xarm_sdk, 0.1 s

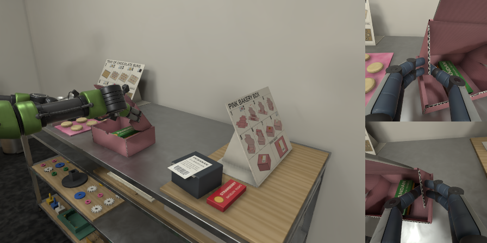R 618 -68 156, 77 31 -56, 35 -94 -4, 0, tips 0 -10 144, 12 4 144, -12 5 143. L 566 137 128, 97 -4 -26, -4 -100 0, 0, tips 0 6 144, 12 -9 146, -12 -9 146. Base. Camera 190 -832 463, 62 70 -35, 76 -65 2
right.set_servo_cartesian([617.6, -67.6, 155.6, -175.7, -56.2, 16.7])
right.set_gripper_position(0)
right.move_thumb(0.0, -10.0, 144.0)
right.move_index(11.5, 3.7, 143.7)
right.move_middle(-11.5, 5.1, 143.2)
left.set_servo_cartesian([566.3, 136.8, 128.4, -179.3, -75.1, -2.9])
left.set_gripper_position(0)
left.move_thumb(0.0, 5.8, 143.7)
left.move_index(11.5, -9.5, 145.9)
left.move_middle(-11.5, -8.5, 146.2)
base.move(0.0, 0.0, 0.0)

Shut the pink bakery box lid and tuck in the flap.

right.set_servo_cartesian([616.2, -67.4, 150.1, -176.0, -58.1, 17.3])
right.move_thumb(0.0, 8.6, 134.6)
right.move_index(11.5, -19.9, 128.6)
right.move_middle(-11.5, 0.0, 140.9)
left.set_servo_cartesian([566.1, 136.1, 122.9, -176.3, -77.0, -5.8])
left.move_thumb(0.0, -14.0, 131.2)
left.move_index(11.5, 8.5, 136.9)
left.move_middle(-11.5, 10.5, 137.1)
base.move(0.1, -0.1, 0.0)
